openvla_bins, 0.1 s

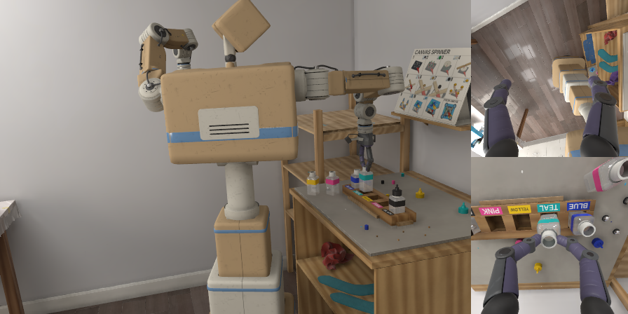R 542 41 1795, 9 97 25, -11 -23 97, 21, tips 0 -20 145, 0 18 146. L -215 -240 1952, 8 97 24, 99 -4 -16, 126, tips 0 75 146, 0 -74 147. Base. Camera 679, -8 -97 -24

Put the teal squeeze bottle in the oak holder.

128 129 129 127 130 129 12 128 128 128 128 128 128 128 128 128 128 128 128 255 128 128 128 128 128 128 128 128 128
